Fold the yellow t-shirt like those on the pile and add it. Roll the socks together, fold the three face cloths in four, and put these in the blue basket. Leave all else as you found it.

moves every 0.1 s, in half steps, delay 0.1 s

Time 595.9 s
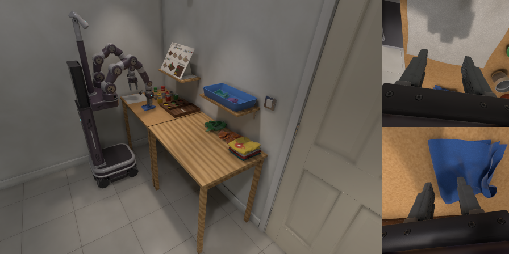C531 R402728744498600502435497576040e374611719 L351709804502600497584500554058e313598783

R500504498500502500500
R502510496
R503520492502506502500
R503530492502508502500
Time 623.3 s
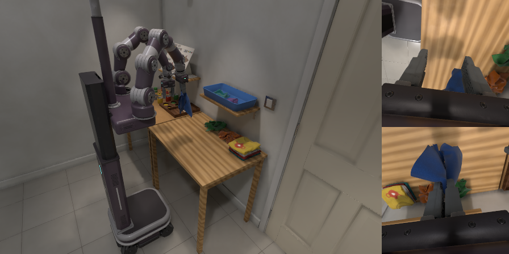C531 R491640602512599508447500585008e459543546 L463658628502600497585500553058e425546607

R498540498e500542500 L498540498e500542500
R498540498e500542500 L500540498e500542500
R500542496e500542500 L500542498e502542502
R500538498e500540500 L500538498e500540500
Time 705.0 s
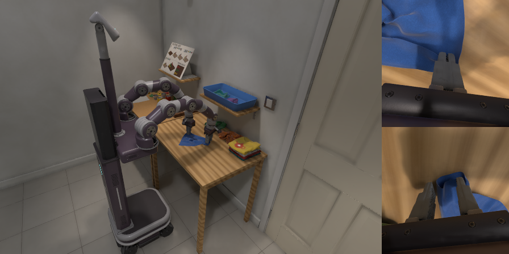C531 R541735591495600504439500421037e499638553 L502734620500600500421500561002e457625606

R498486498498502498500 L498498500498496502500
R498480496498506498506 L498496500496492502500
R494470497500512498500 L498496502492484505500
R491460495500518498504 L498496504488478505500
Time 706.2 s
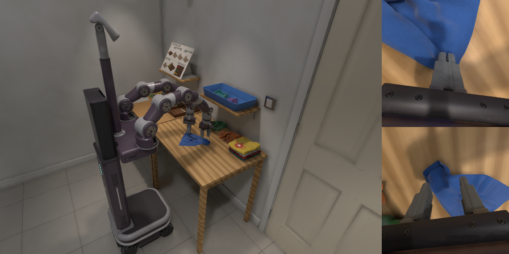C531 R532723587499600503414500449047e492622550 L502733622495598479403501525002e458630614

R447492489500528502500 L498496502490478501500
R443494490500528502500 L500496502490478501500
R441496490500528502500 L500496502488480501500
R437496490500528502500 L498496500488480501500
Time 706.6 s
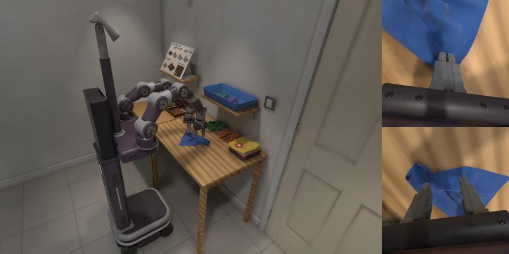C531 R520722585499600504405500469047e486615549 L502733622498596471400501509002e457631617

R437498492498530500500 L498498500490478501500
R437500494498530500500 L498496500492480501500
R436508498500528502500 L498496502492482499500
R432518503500528502500 L498496502492482499500
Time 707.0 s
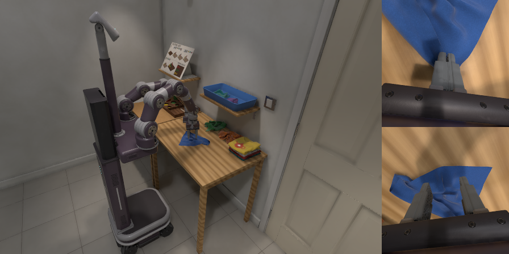C531 R507722583500600503400501492047e478610549 L502732622502593464400500494002e456632620

R428528505500528502500 L498496500494482499500
R426532507500526502500 L498496500494484499500
R440528504500520502500 L498498500496488500500
R460518502500514500500 L498498500498492500500
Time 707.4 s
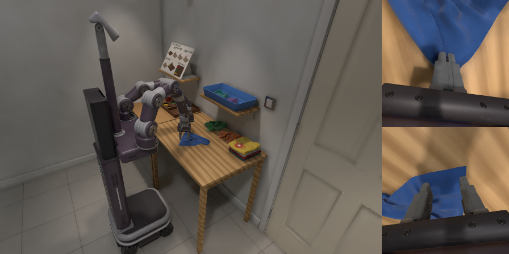C531 R492728585500600503401500512047e472610553 L502732623508591459402500482002e454631622

R482508502502508500500 L500498498498494500500
R494502501 L500498498
hold
hold
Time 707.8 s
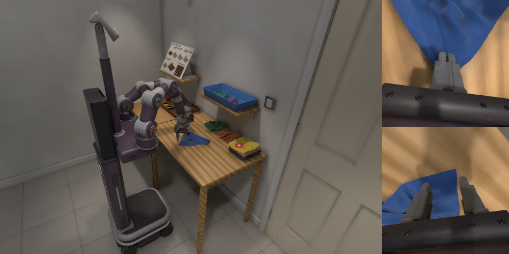C531 R488730585501600503401500517047e469612554 L502732623509591459402500478002e454631623

R498506502
R496516504
R495528507
R494538505
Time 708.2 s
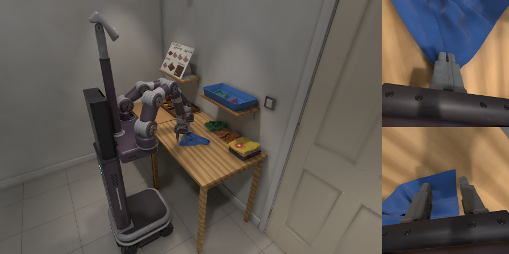C531 R488733586501600504401500517047e470613556 L502732623509591459402500478002e454631623

R498532502
R500520500
R498508498500500500500
R498502498
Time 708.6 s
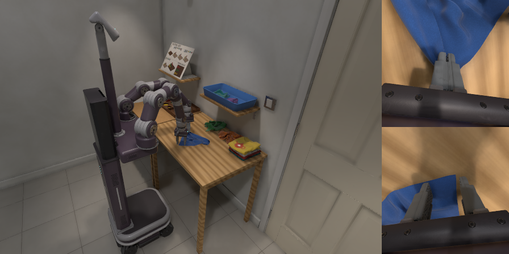C531 R487739587500600503401500517047e471619559 L502732623509591459402500478002e454631623

hold
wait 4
R500500500
R500502500
R498504498
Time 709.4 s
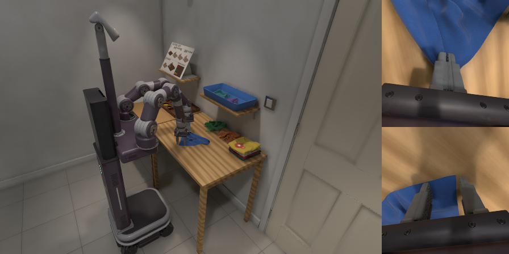C531 R487740587500600503401500517047e471619559 L502732623509591459402500478002e454631623

hold
R498504498
hold
hold
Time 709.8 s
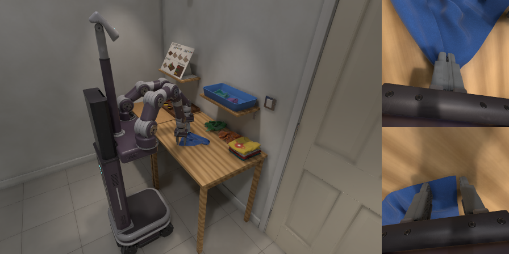C531 R487740587501600503401500517047e471620559 L502732623509591459402500478002e454631623

R500502498
hold
R498502498500500502497
hold
hold
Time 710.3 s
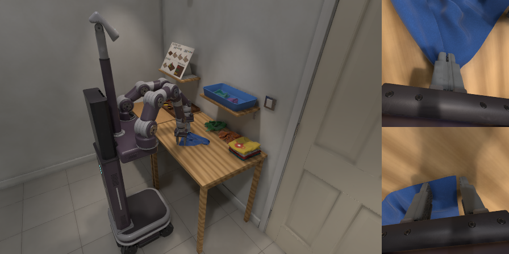C531 R487740587501600503401500516044e471620559 L502732623509591459402500478002e454632623

R498504498502500500497
hold
R498502498
R498502498500500502497
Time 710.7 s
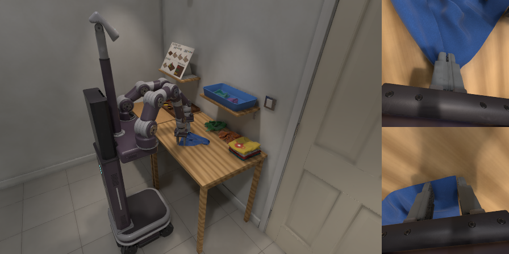C531 R487740587501600503401501516041e471620559 L502732623509591459402500478002e454632623

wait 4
R498504498
hold
R498502498
hold
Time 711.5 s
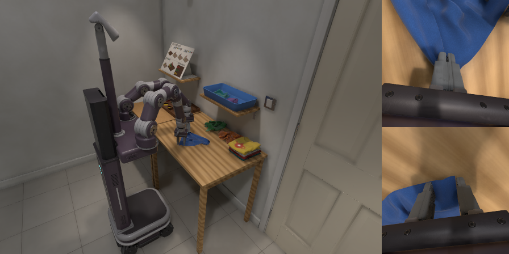C531 R487740587501600503401500516038e471620559 L502732623509591459402500478002e454632623

hold
hold
R498504498
hold
R498502498
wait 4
R498504498
hold
R498502498
hold
hold
hold
R498504498
hold
R498502498
hold
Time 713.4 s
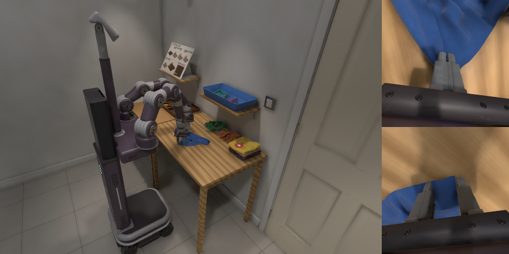C531 R487740587501600503401500516038e471620559 L502732623509591459402500478002e454632623

hold
hold
R498504498
hold
R498502498
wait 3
R498504498
hold
R498502498
hold
hold
R498504498
hold
R498502498
hold
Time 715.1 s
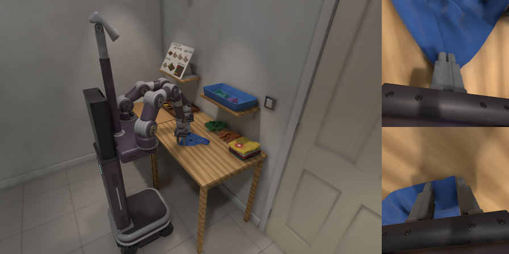C531 R487740587501600503401500516038e471620559 L502732623509591459402500478002e454632623

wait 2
R498504498
hold
R498502498
R498502498500500502496
hold
R498504498500500500500
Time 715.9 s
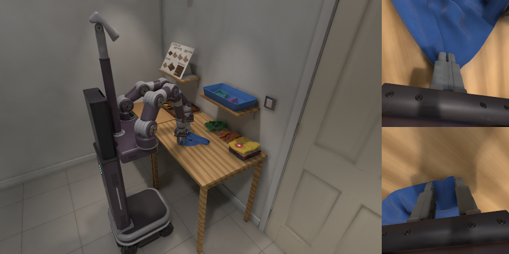C531 R487740587500600503401500516035e471620559 L502732623509591459402500478002e454632623

hold
R498502498500500500496
hold
hold
